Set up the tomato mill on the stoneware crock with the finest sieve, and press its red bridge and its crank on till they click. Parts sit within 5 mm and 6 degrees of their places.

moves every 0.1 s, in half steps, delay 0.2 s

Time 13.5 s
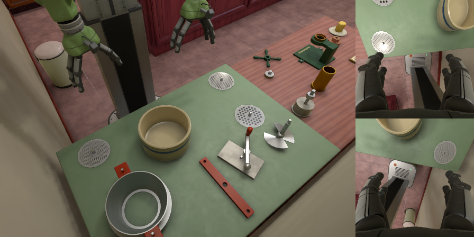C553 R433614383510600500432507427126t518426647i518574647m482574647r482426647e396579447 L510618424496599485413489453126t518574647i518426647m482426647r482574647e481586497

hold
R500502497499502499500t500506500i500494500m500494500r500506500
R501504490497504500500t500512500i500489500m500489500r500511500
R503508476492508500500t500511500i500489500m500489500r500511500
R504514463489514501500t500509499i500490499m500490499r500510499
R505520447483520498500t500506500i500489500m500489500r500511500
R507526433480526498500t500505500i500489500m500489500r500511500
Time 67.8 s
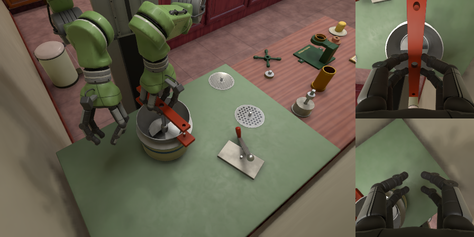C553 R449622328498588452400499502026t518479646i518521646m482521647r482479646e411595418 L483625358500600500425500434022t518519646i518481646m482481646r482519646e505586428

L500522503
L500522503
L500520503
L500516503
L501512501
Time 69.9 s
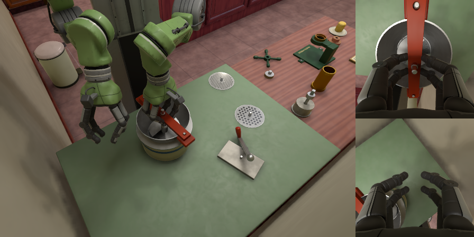C553 R449621329498587451400499502026t518479646i518521646m482521647r482479646e410595418 L484637357500600497426498433021t518518645i518481645m482481645r482518645e505594429

L500516503
L500506503
L500498503
L500492503
L500490503
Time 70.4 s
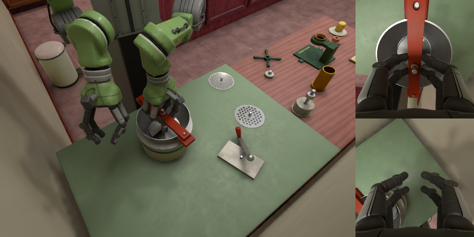C553 R449622328498588452400499502026t518479646i518521646m482521647r482479646e411595418 L484637357500600499426499433021t518518645i518481645m482481645r482518645e505593429

L500488503
hold
hold
hold
hold
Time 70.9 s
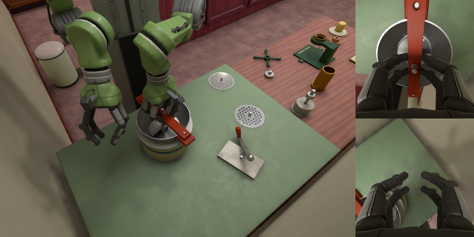C553 R449622328498588452400499502026t518479646i518521646m482521647r482479646e411595418 L484636358500600499426499433021t518518645i518481645m482481645r482518645e505593429

hold
L500498503
L500500503
L500500503t500473487i500539478m500539478r500462478
Lt500490497i500515495m500515495r500485495
Lt500501500i500500501m500500501r500500501
Li500499500m500499500r500501500
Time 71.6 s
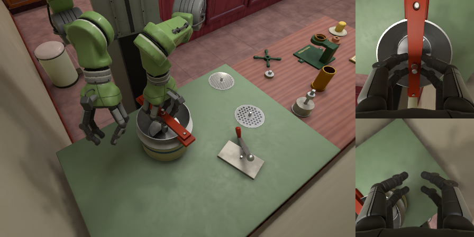C553 R449622328498588452400499502026t518479646i518521646m482521647r482479646e411595418 L484636357500600499426499433021t518518645i518481646m482481645r482518646e506593430

Lt500501499i500499499m500499499r500501499
Lt500501499i500499499m500499499r500501499
Lt500505500i500495500m500495500r500506500
Lt500508501i500492500m500492500r500508500
Lt500506501i500494500m500494500
hold
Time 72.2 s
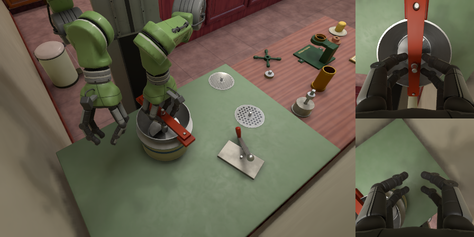C553 R449622328498588452400499502026t518479646i518521646m482521647r482479646e411595418 L484636357500600499426499433032t518524645i518476646m482476646r482524646e506593429

hold
L499492501i500499501m500500501
L499480501
L501462501t500501500
L501448501r500500501
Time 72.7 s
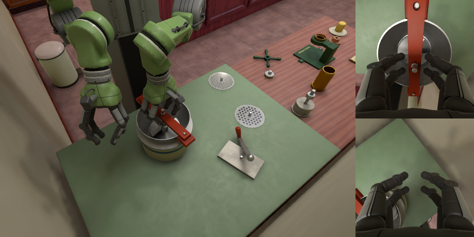C553 R449622328498588452400499502026t518479646i518521646m482521647r482479646e411595418 L483635357500600499426499433041t518528646i518471646m482471646r482529646e505592429

L500448503
L500460503
L500478503
hold
hold
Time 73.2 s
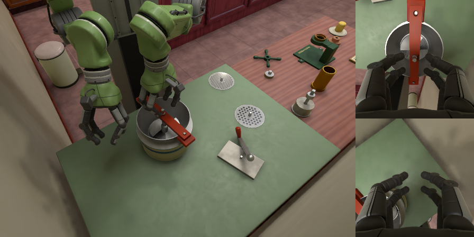C553 R449622328498588452400499502026t518479646i518521646m482521647r482479646e411595418 L484624358500600499426499433042t518529646i518471647m482471647r482529647e505586428

hold
hold
L508498497499502499500t500498501i500504500m500504500r500496500
L520498493499504499500t500496501i500506500m500506500r500494500
L536498487496508499500t500495501r500494500
L553500480493510496500t500498499i500502499m500502499r500498499
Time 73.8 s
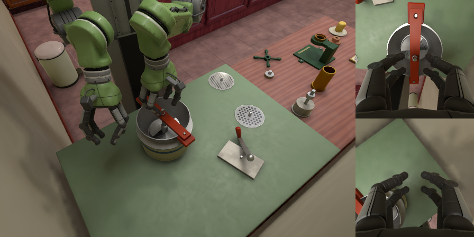C553 R449622328498588452400499502026t518479646i518521646m482521647r482479646e411595418 L485623357500600498425499434040t518528647i518472647m482473647r482527647e505585428

L572500474490512493500t500491497i500512496m500512496r500488496
L588500469488516492500t500497500i500502500m500501500r500499500
L596500466488518492500t500494499i500508498m500508498r500492498
L599498463488518489500t500502501i500496502m500496502r500504502
L600498461488518489500i500497501
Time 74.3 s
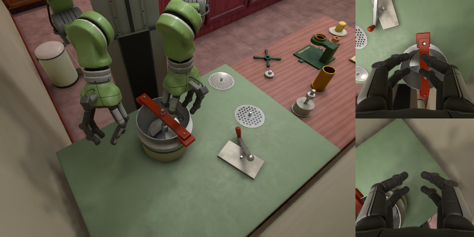C553 R449622328498588452400499502026t518479646i518521646m482521647r482479646e410595418 L505624349504599490417498444023t518520646i518481645m482482645r482519646e509587428

L600498461487518488500
L597502464487518488500
L595508470487518488500r500501500
L591520480490516488500m500499500
L587530490490516488500
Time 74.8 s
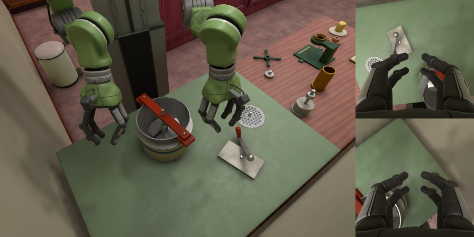C553 R449622328498588452400499502026t518479646i518521646m482521647r482479646e410595418 L531624339510597479409501459027t518522646i518479646m482479647r482522647e513589424

L582544502488518486500
L573556512488518486500
L556570521490516488500
L538576529491516486500
L516578533489516485500
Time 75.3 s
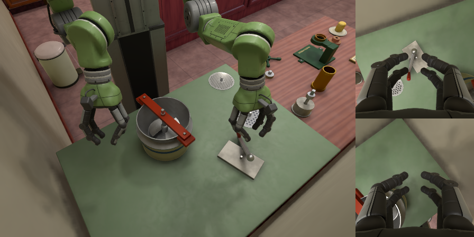C553 R449622328498588452400499502026t518479646i518521646m482521647r482479646e410595418 L550635338516594469404507471027t518522646i518478646m482478647r482522647e515594427

L499578537491514486500
L485570535491512489500
L479556529492510490500
L481540521495508493500
L488524513497506494500
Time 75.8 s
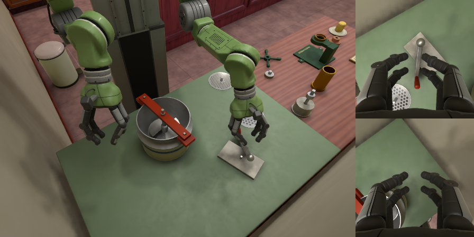C553 R449622328498588452400499502026t518479646i518521646m482521647r482479646e411595418 L551655347521589459403516484027t518522646i518478646m482478647r482522647e510602444

L495510506
L497504503
hold
hold
L501502499
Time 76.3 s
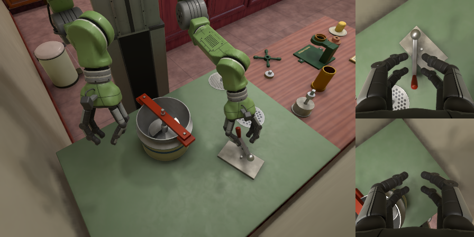C553 R449622328498588452400499502026t518479646i518521646m482521647r482479646e411595418 L550659348523588458403518486027t518522646i518478646m482478647r482522647e509603447

L503508497
L504516493
L505520488
L505524488501498501500
L507522490t500498500i500502500m500503500r500497500
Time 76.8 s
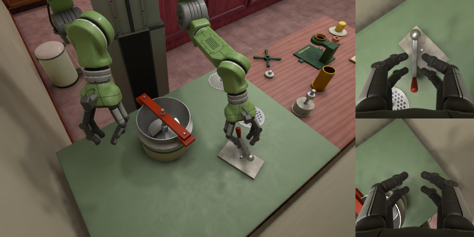C553 R449622328498588452400499502026t518479646i518521646m482521647r482479646e410595418 L551662346522588458403518486027t518522646i518478646m482478647r482522647e509603445

L505516494t500496500i500505500m500505500r500495500
L503510497t500496500m500505500r500495500
Lt500496500i500505500m500505500r500495500
Lt500496500i500505500m500506500r500495500
Lt500496500i500505500m500505500r500495500
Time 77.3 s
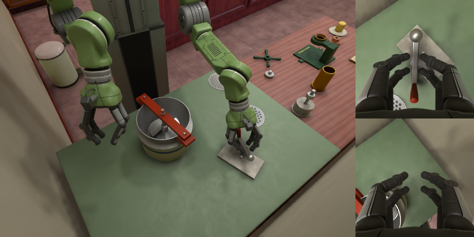C553 R449622328498588452400499502026t518479646i518521646m482521647r482479646e410595418 L552666345522588459403518485019t518518646i518483646m482482647r482518647e510604442

Lt500496500i500505500m500506500r500495500
Lt500498500i500505500m500501499r500499499
Lt500496498i500507497m500509496r500492496
Lt500490495i500515493m500516492r500484492
L500492500t500485493i500521489m500522489r500477489
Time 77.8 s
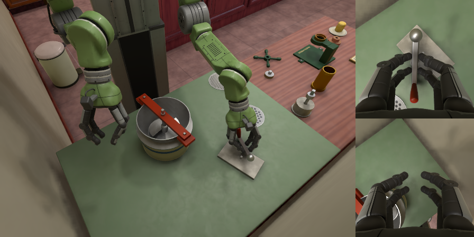C553 R449622328498588452400499502026t518479646i518521646m482521647r482479646e411595418 L552666345522588458403518485011t518514647i518487647m482487647r482514647e510604442

L499482501i500519490m500521490r500478490
L492466503
L479454505503500503500r500479491
L461440508506498505500
L442434510510498507500
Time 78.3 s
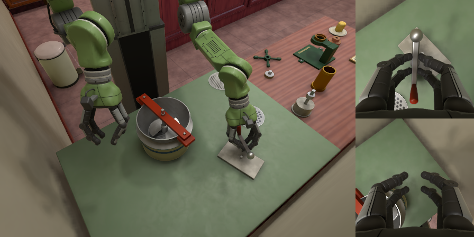C553 R449622328498588452400499502026t518479646i518521646m482521647r482479646e411595418 L550660345522589459403517485008t518513646i518489646m482488646r482512646e510603443

L426432513513496509500
L414432514516496512500
L409432514519496512500
L409430514517496510500
L409432517517494510500
